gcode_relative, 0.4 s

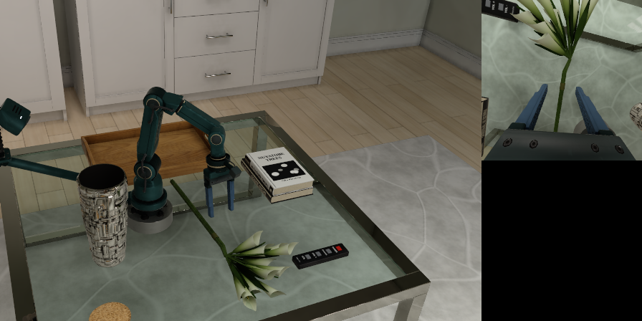R 182 168 131, 17 3 -99, 15 -99 -1, 57. Camera 1372 -362 1146, -76 37 -54, 40 91 6

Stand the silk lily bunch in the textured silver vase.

G91 G1 X3.3 Y-2.9 Z-43.9 A0.1 B-0.8 C-2.9 S52.0
